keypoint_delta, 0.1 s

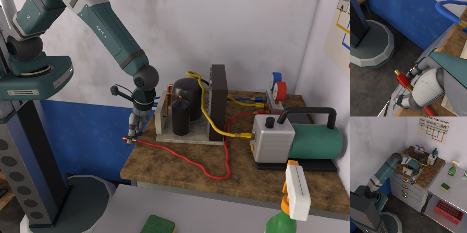R -158 507 659, -31 81 -50, 9 55 83, 22, tips 15 21 125, 16 72 126, 6 44 74. Base. Camera 735, -1 53 85, 100 2 0

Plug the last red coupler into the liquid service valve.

R515497491500504506495497500t501500500i500500500m500500500 B500500500
